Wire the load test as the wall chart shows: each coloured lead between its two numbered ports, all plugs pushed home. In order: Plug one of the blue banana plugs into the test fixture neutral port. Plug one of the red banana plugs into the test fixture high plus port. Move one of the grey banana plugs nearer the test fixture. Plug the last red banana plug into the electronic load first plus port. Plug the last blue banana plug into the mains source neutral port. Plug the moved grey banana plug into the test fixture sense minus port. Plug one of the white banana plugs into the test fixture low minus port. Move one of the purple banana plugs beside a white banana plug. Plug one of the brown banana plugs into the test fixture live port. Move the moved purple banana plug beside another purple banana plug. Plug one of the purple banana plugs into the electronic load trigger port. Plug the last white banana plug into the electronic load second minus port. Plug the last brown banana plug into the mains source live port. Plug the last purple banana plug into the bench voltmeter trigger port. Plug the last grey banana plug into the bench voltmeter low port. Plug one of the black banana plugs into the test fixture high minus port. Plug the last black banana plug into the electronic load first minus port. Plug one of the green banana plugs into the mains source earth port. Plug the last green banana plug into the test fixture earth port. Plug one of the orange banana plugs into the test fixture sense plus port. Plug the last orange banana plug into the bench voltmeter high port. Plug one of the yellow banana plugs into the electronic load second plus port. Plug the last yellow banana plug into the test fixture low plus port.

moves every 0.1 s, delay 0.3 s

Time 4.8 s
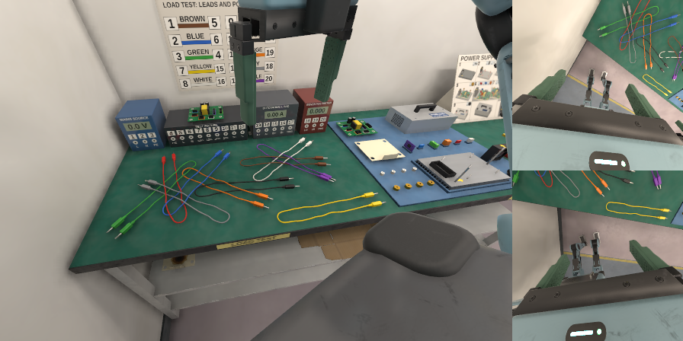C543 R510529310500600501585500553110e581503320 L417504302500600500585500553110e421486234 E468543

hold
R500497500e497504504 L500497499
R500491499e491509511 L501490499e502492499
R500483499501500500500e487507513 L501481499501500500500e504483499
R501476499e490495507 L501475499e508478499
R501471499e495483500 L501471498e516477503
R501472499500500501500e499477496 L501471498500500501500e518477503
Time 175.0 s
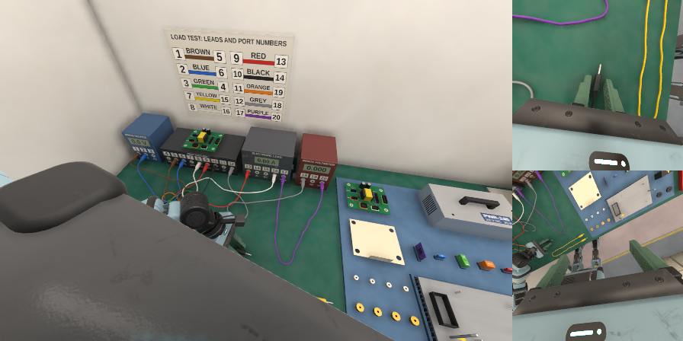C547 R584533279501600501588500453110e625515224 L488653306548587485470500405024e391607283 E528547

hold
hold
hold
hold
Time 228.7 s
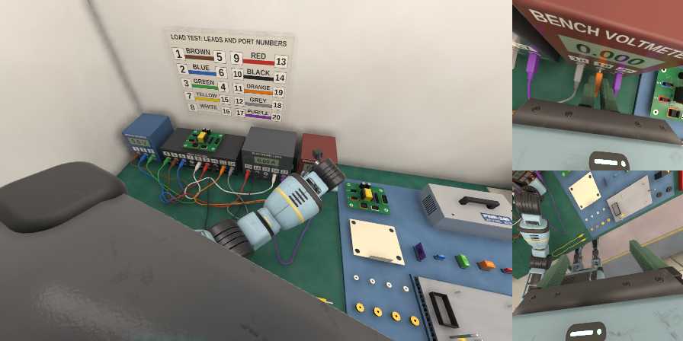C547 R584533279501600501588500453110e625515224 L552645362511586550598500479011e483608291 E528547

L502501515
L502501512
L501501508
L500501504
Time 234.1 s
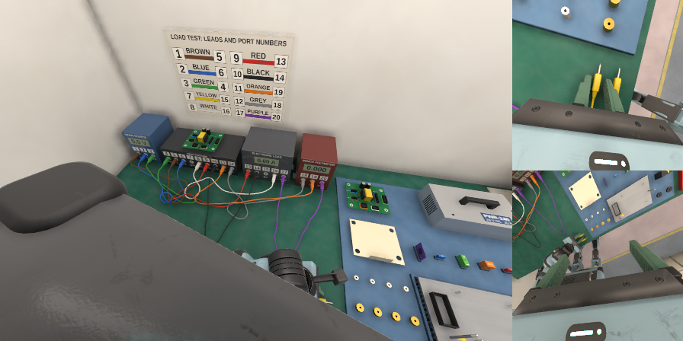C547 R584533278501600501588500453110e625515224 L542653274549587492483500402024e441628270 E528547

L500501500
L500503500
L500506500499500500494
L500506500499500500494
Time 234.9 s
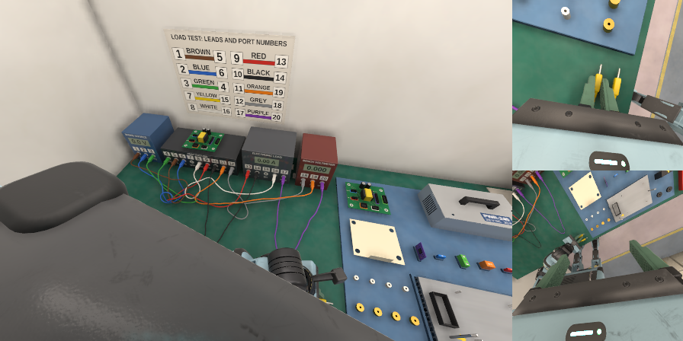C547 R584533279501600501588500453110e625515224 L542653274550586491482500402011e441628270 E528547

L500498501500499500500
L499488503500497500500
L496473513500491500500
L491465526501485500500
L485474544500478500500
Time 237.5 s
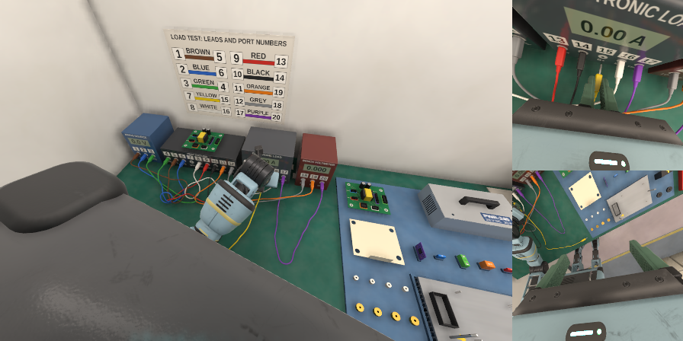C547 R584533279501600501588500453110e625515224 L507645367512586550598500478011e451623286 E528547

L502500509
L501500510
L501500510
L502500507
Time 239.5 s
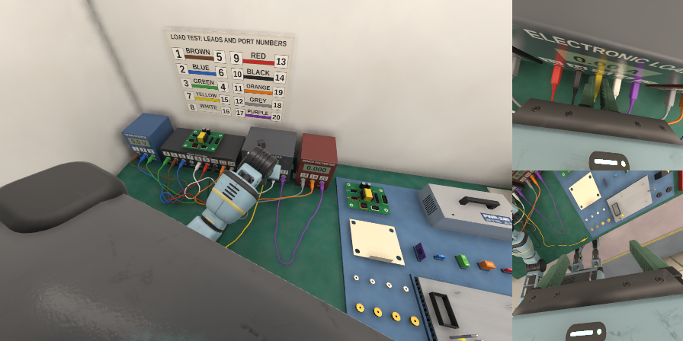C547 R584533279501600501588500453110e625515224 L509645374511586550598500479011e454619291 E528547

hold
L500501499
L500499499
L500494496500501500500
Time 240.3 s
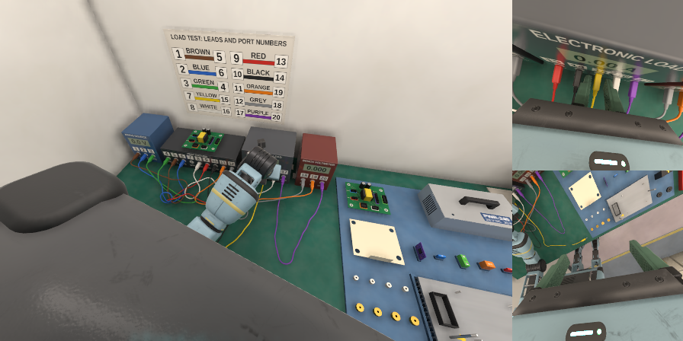C547 R584533279501600501588500453110e625515224 L509643373511586551598500478024e454620291 E528547

L518498442499524501500
L521504439499526501500e480510478
L521505437499526500500
L521506437499526500500
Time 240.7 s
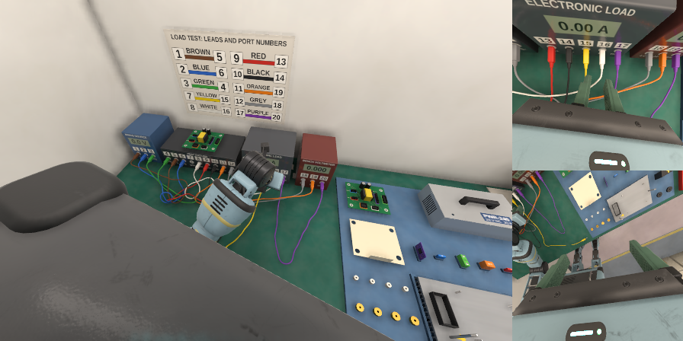C547 R584533279501600501588500453110e625515224 L512636356522586547591500458024e450623285 E528547

L520506436499526501500
L520505437499526501500
L520505437499526500500
L519505436499526500500
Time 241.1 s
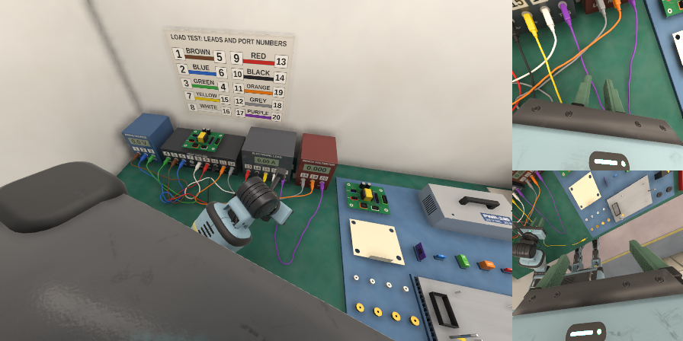C547 R584533279501600501588500453110e625515224 L521638330537586535568500427024e442626276 E528547

L518505436500526501500
L518505437500526501500
L518505438499526500500
L518504439499525500500
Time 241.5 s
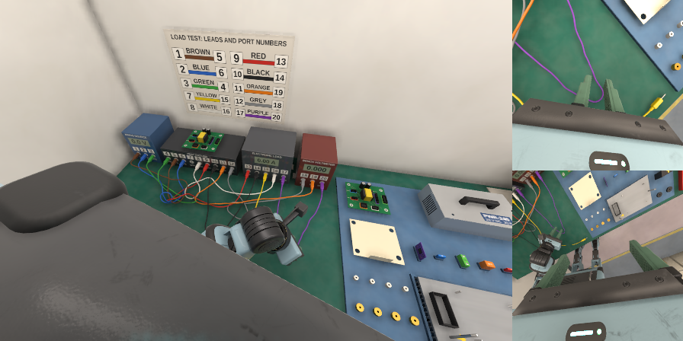C547 R584533279501600501588500453110e625515224 L529640303547586519536500407024e438628270 E528547

L516504443499523500500
L512503455499518500500
L508502470499512500500
L506502485500506500500
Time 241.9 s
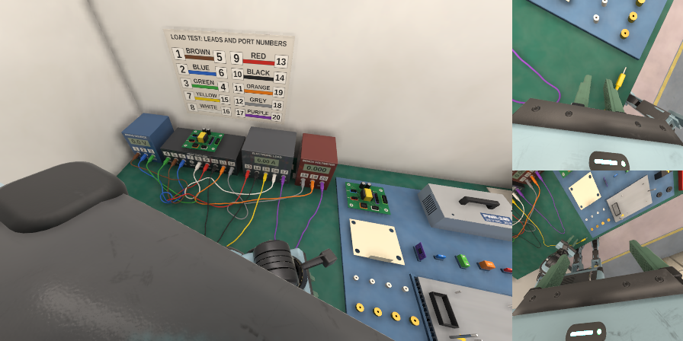C547 R584533279501600501588500453110e625515224 L536642276550587500499501400024e439628267 E528547

L505503495
L503503499500501500500
hold
hold
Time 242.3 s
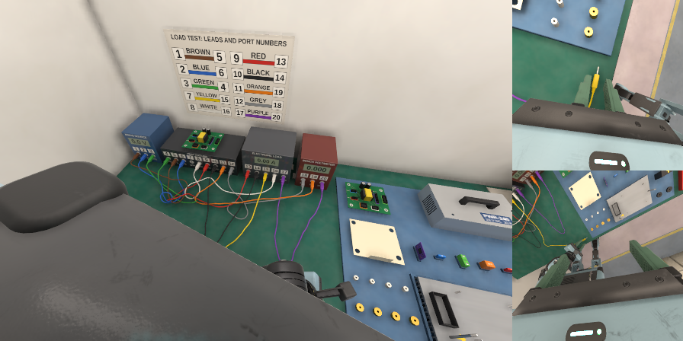C547 R584533279501600501588500453110e625515224 L540643265549587492484500401024e442629266 E528547

hold
L500504501
L500509500
L500515500500501500500
L500519500
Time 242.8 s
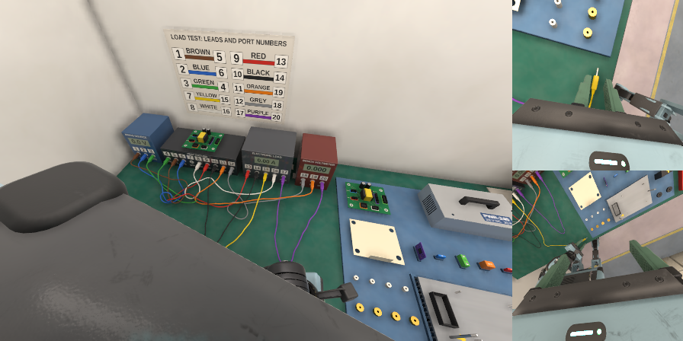C547 R584533279501600501588500453110e625515224 L540643265550587492483500401024e443629266 E528547

L500518500
L500515500
L500511500
L500507500
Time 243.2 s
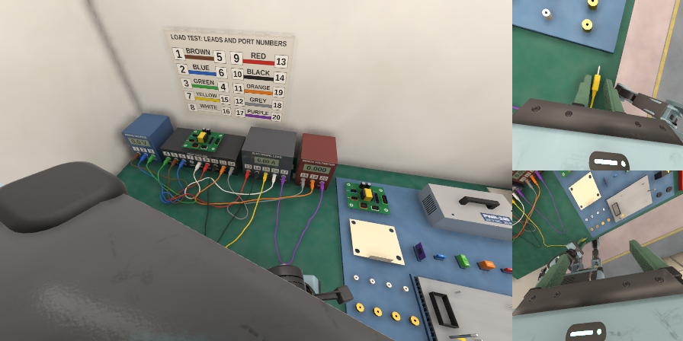C547 R584533279501600501588500453110e625515224 L540650265549587492483500402024e440629265 E528547

L500505500500500501476
hold
hold
L500505504500500500500
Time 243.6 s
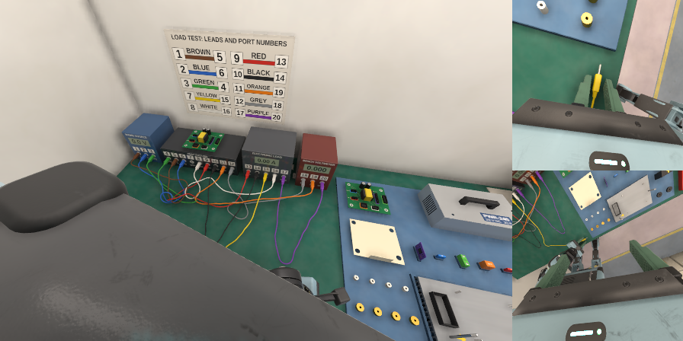C547 R584533279501600501588500453110e625515224 L540653265550586491482500402022e439629265 E528547

hold
hold
L500497504502498501500
L499488505501497501500
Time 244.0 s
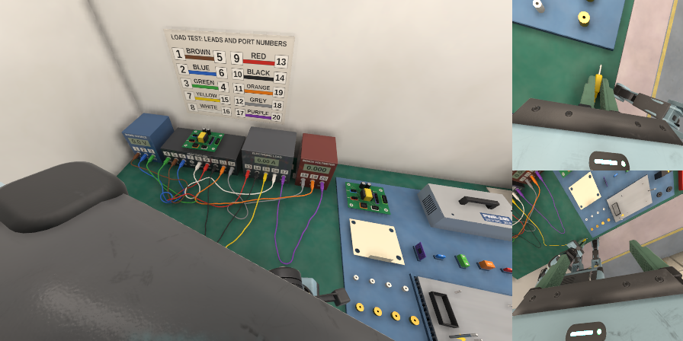C547 R584533279501600501588500453110e625515224 L540653264550586490482499402011e439629265 E528547

L494472508500495500500
L484464516500491500500
L469473529500488500500
L458488539500486500500
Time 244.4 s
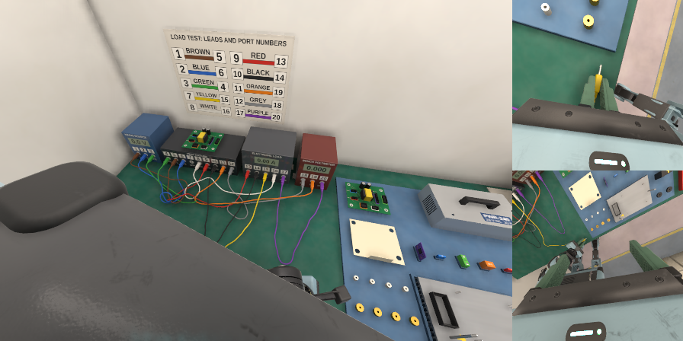C547 R584533279501600501588500453110e625515224 L539650265549587492485500401011e439629265 E528547

L452495544500484500500
L451496544500484500500e457493501
L452496544501484500500e458490500
L452497544501484500500e459487501
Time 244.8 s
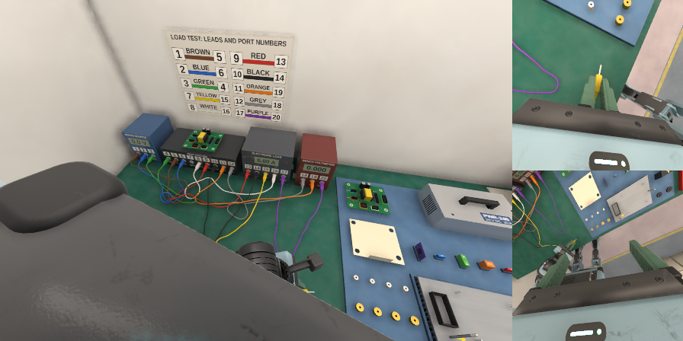C547 R584533279501600501588500453110e625515224 L525640279550587501503500400011e432628267 E528547

L452496545500485500500e460485502
L452497544500485501500
L452496544501484501500
L451496544501484500500
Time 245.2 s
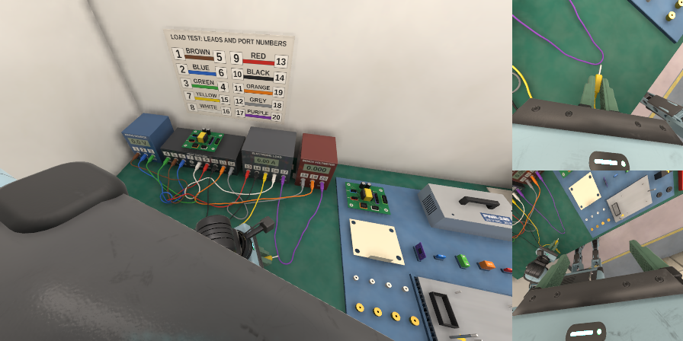C547 R584533278501600501588500453110e625515224 L504638298549586513527500404011e413624268 E528547

L451497544500484500500
L451497544500484500500e477485497
L452497545500484500500e483488497
L453497546500484500500e487490499
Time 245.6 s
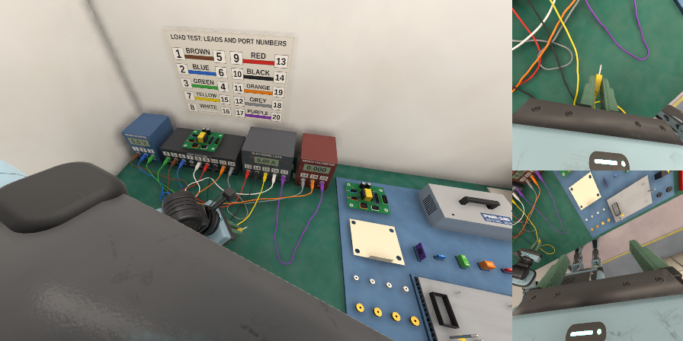C547 R584533278501600501588500453110e625515224 L483637317544587524548500412011e398616268 E528547

L454498548501483501500
L456501550501482501500
L458502552500481500500
L460503554500480500500
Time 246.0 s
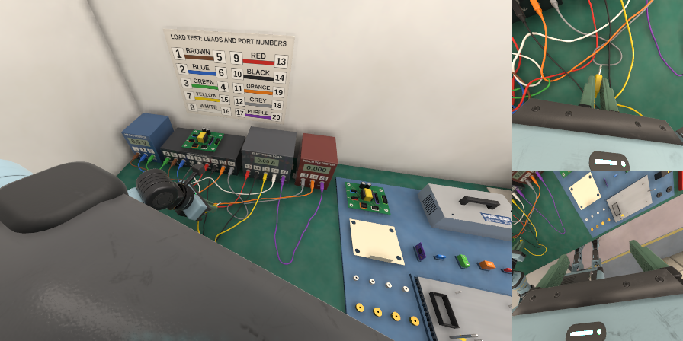C547 R584533278501600501588500453110e625515224 L463636337537587533568499426011e389610267 E528547

L461504555501480501500
L462505555501480501500
L465508552501480500500
L470512548500481500500
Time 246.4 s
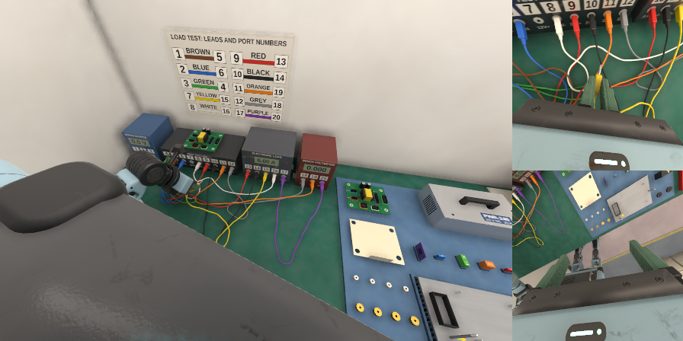C547 R584533279501600501588500453110e625515224 L445637359526587542586499448011e389609273 E528547

L481517534500486501500
L493519519501492501500
L500514509
L502505505500499500500
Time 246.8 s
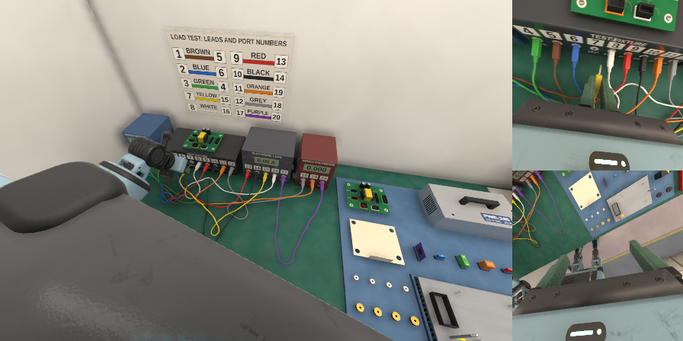C547 R584533279501600501588500453110e625515224 L430642381513587548597499475011e395609285 E528547

hold
L501500500500500500500
hold
hold
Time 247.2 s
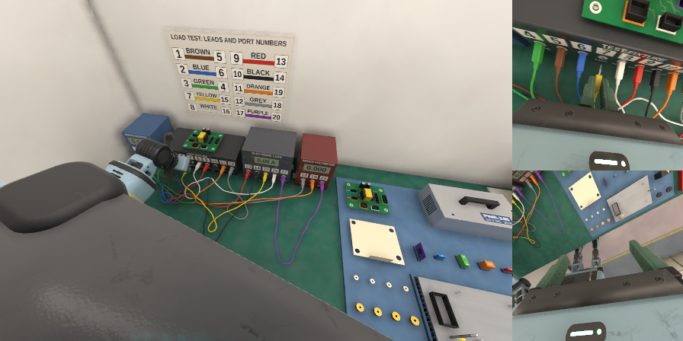C547 R584533279501600501588500453110e625515224 L430646384511587548598500479011e398610286 E528547

L501500503500499500500
L502501506
L502500508500499500500
L501500508
L501500509
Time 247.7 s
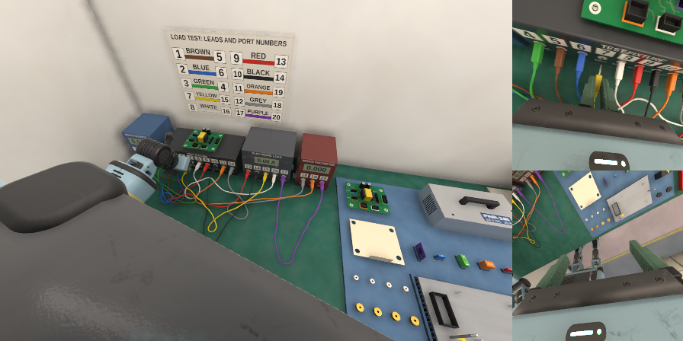C547 R584533279501600501588500453110e625515224 L431646385510587549598500479011e398610287 E528547

L502500510
hold
hold
L500501503
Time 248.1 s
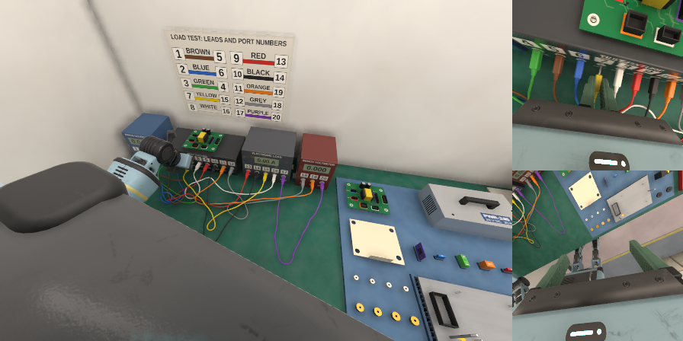C547 R584533279501600501588500453110e625515224 L431646388510587548598500480011e400610290 E528547

L500501501
L500501501
L500501504
L501501507
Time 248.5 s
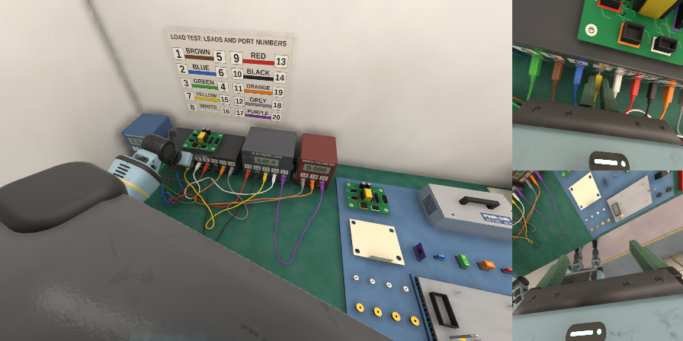C547 R584533279501600501588500453110e625515224 L432645390510587549598500480011e401609291 E528547

L501501510
L502501512
L501501511
hold
